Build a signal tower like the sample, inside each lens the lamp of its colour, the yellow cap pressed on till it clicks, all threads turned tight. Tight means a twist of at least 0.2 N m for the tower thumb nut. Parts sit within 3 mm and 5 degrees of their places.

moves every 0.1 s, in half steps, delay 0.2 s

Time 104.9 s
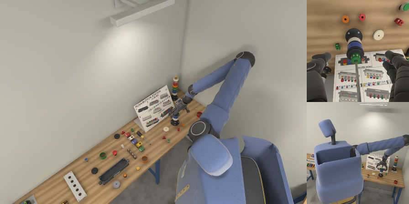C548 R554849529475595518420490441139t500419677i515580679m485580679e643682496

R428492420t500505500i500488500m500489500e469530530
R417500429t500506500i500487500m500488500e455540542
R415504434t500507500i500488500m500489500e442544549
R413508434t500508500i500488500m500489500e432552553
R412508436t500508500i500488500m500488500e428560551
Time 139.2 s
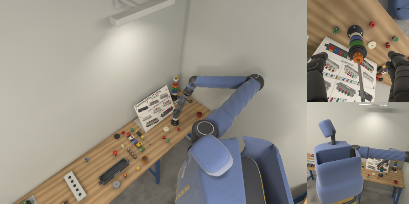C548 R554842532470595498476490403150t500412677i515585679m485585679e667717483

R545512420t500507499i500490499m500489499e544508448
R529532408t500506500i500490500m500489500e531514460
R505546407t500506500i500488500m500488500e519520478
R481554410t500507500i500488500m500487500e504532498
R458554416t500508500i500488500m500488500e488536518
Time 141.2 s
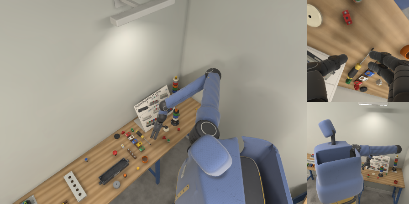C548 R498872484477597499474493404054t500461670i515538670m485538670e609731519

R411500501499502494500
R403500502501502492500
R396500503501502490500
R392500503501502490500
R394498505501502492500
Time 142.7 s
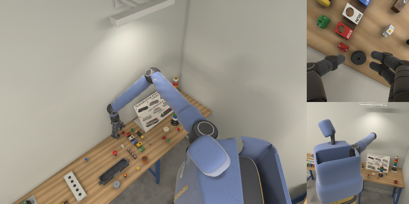C548 R415878491500600500468500405061t500457669i515541671m485541671e500720509

hold
hold
hold
hold
hold
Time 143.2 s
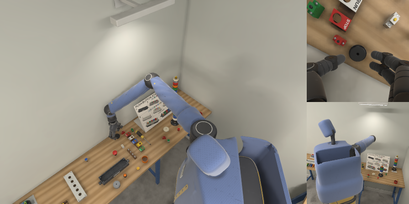C548 R411882492500600499468499405061t500457669i515541671m485541671e498731508

hold
R506498499
hold
hold
hold
R502506498
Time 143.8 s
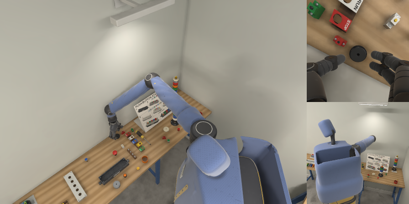C548 R412883492500600500468500405061t500457669i515541671m485541671e499731508

R502518498
R504528500
R502532500
R502526498
R502516496t500502498i500496494m500496494
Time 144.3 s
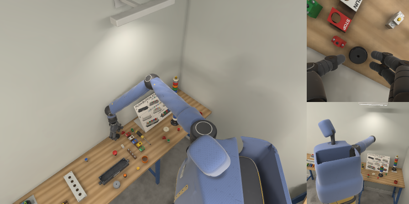C548 R412885492500600500468500405061t500457669i515541671m485541671e498734507

R503510496t500509491i500489489m500489489
R502510498t500508495i500499500m500499500
R502508498t500503498i500500502m500500502
R502506498t500498499i500498497m500503500
R502504498t500493504i500497493m500502500
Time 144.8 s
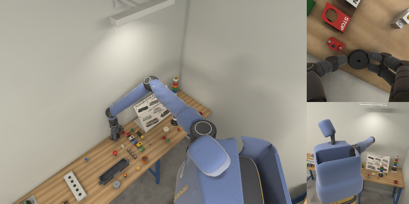C548 R412892493500600500468500405047t500465663i515534664m485534664e496737506

hold
Rt500499502i500504503m500500501
Rt500502500i500501504m500497499
Rt500504497i500499501m500495496
Rm500496497
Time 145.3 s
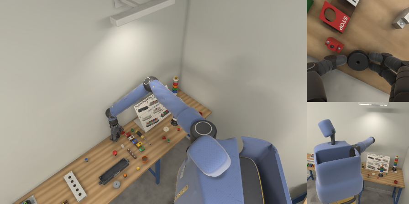C548 R412893492500600500468500405052t500462665i515535661m485539667e496738506

hold
hold
hold
R500494498
R500490496
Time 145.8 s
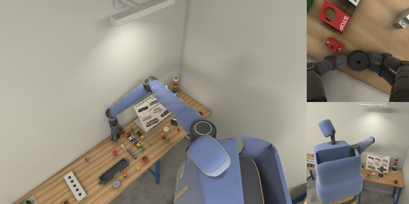C548 R412894493500600500468500405049t500464662i515535663m485536664e496738506

R501476492
R502458484e502480504
R503438459e500470504
R504428435e498466502
R508432416
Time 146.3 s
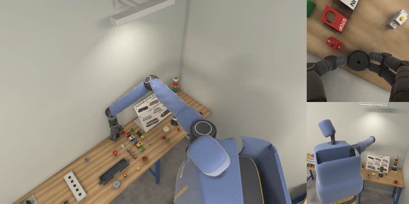C548 R412888490500600500468500405049t500464662i515534663m485536664e497735507

R517440405
R526446402
R537452405e498482500
R553460409
R568468415
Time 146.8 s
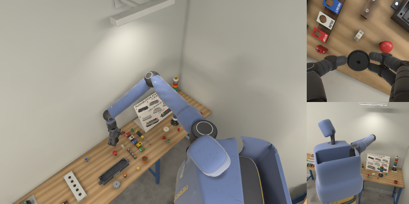C548 R416872467499600500468500405049t500464662i515535663m485536664e498727508

R584476425
R593482436e532500516
R600490448e539500519
R603496455e540506517
R608502461e547510521
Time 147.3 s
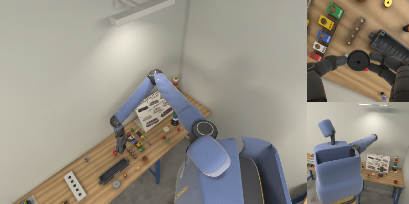C548 R434865448499600500468500405049t500464662i515535663m485536664e504725511

R609506465e549512520
R609512467e549518518
R605520467e542520515
R593534469
R577546471
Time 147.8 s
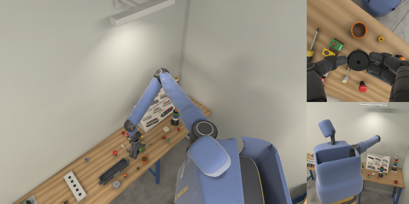C548 R463866438499600500468500405049t500464662i515535663m485536664e515727516

R548548482
R521538491
R505520495
Ri500498499
hold
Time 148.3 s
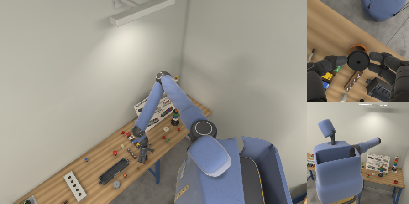C548 R479878433500600500468500405049t500464662i515535663m485536664e518735516

R502496498
hold
Rt500503499i500498499m500498499
Rt500503498
R500498496i500498498
hold
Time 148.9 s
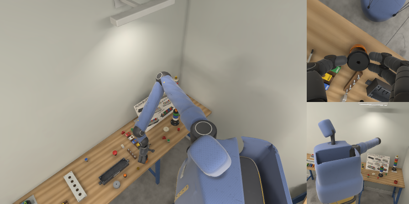C548 R480879433500600500468500405049t500464662i515534662m485536664e519736516

Rm500497499
R502496498m500497498
hold
R502502498t500504498i500497499m500497498
R504514498
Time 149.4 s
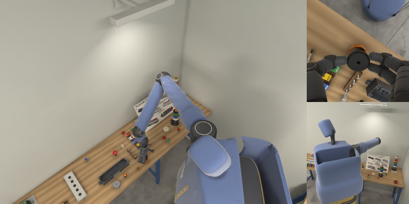C548 R479879432500600500468500405048t500464661i515534661m485535663e518736516

R504524500t500505498
R502530500m500496499e498512498
R502526498
R502518498
R502508498t500502499i500498499m500498499
